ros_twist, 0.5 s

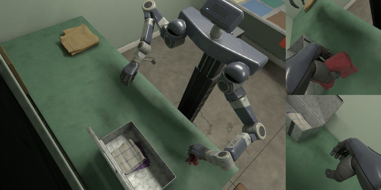R 387 -242 1013, 24 9 -97, 93 26 26, 39, tips 15 20 124, 21 74 125, 4 74 126, -13 74 122, -27 77 109. L 357 348 942, 0 1 -100, 7 100 1, 21, tips 15 -30 125, 21 -64 126, 4 -66 125, -13 -59 122, -27 -61 109. Base. Camera 934 405 2041, -43 -41 -80, -77 63 10

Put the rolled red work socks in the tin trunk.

right_twist: {linear: {x: 0.000, y: 0.000, z: 0.000}, angular: {x: 0.00, y: 0.00, z: 0.00}}
right_gripper: {position: 0.039}
right_thumb: {thumb_x: 0.000, thumb_y: 0.000, thumb_z: 0.000}
right_index: {index_x: 0.000, index_y: 0.000, index_z: 0.000}
right_middle: {middle_x: 0.000, middle_y: 0.000, middle_z: 0.000}
right_ring: {ring_x: 0.000, ring_y: 0.000, ring_z: 0.000}
right_little: {little_x: 0.000, little_y: 0.000, little_z: 0.000}
left_twist: {linear: {x: 0.048, y: -0.023, z: 0.023}, angular: {x: 0.03, y: 0.00, z: 0.43}}
left_gripper: {position: 0.024}
left_thumb: {thumb_x: 0.000, thumb_y: 0.006, thumb_z: 0.000}
left_index: {index_x: 0.000, index_y: -0.006, index_z: 0.000}
left_middle: {middle_x: 0.000, middle_y: 0.000, middle_z: 0.000}
left_ring: {ring_x: 0.000, ring_y: -0.016, ring_z: 0.000}
left_little: {little_x: 0.000, little_y: -0.014, little_z: 0.000}
cmd_vel: {linear: {x: 0.000, y: 0.000}, angular: {z: 0.000}}
